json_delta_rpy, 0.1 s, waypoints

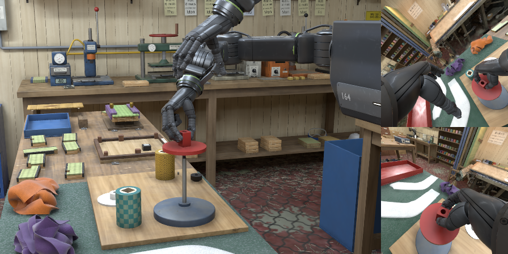R 533 -86 200, -10 46 -88, 98 21 -1, 17, tips 12 25 104, 19 55 105, 6 55 105, -9 35 47, -18 35 43. L 522 -15 351, 0 0 -100, -100 0 0, 81, tips 13 10 103, 18 -89 104, 3 -90 105, -11 -90 102, -24 -88 86. Base. Camera 852 909 459, -31 -92 -22, -95 32 0

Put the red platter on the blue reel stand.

{"right": {"position": {"x": 0.0, "y": 0.0, "z": -30.0}, "rotation": {"roll": -0.2, "pitch": -0.6, "yaw": 0.5}, "grip": 0.04, "thumb": {"thumb_x": 2.3, "thumb_y": 21.1, "thumb_z": -8.7}, "index": {"index_x": -1.3, "index_y": -11.7, "index_z": -3.7}, "middle": {"middle_x": -0.7, "middle_y": -10.2, "middle_z": -4.1}, "ring": {"ring_x": -0.2, "ring_y": 0.2, "ring_z": -0.1}, "little": {"little_x": 0.6, "little_y": -0.9, "little_z": 0.7}}, "left": {"position": {"x": 0.1, "y": -0.1, "z": 0.0}, "rotation": {"roll": -0.1, "pitch": -0.1, "yaw": 0.0}}, "base": {"forward": 0.1, "left": 0.0, "turn_left": 0.0}}
